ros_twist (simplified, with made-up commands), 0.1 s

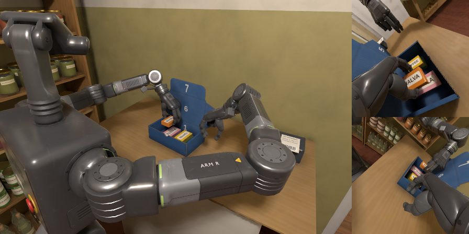R 503 -168 1004, 0 0 -100, -14 99 0, 32, tips 15 23 124, 24 70 125, 6 70 125, -10 41 66, -21 39 60. L 536 87 965, 0 0 -100, -4 100 0, 45, tips 15 -15 124, 24 -75 125, 7 -74 125, -10 -42 56, -22 -42 51. Base. Camera -101 -500 1469, 66 57 -49, 66 -75 1

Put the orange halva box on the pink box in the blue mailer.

right_twist: {linear: {x: 0.001, y: 0.003, z: 0.000}, angular: {x: 0.00, y: 0.00, z: 0.00}}
right_gripper: {position: 0.032}
right_thumb: {thumb_x: 0.000, thumb_y: 0.000, thumb_z: 0.000}
right_index: {index_x: 0.000, index_y: 0.000, index_z: 0.000}
right_middle: {middle_x: 0.000, middle_y: 0.000, middle_z: 0.000}
right_ring: {ring_x: 0.000, ring_y: 0.000, ring_z: 0.000}
right_little: {little_x: 0.000, little_y: 0.000, little_z: 0.000}
left_twist: {linear: {x: 0.008, y: 0.002, z: -0.122}, angular: {x: 0.00, y: 0.00, z: 0.00}}
left_gripper: {position: 0.030}
left_thumb: {thumb_x: 0.000, thumb_y: 0.000, thumb_z: 0.000}
left_index: {index_x: 0.000, index_y: 0.000, index_z: 0.000}
left_middle: {middle_x: 0.000, middle_y: 0.000, middle_z: 0.000}
left_ring: {ring_x: 0.000, ring_y: 0.000, ring_z: 0.000}
left_little: {little_x: 0.000, little_y: 0.000, little_z: 0.000}
cmd_vel: {linear: {x: 0.000, y: 0.000}, angular: {z: 0.00}}
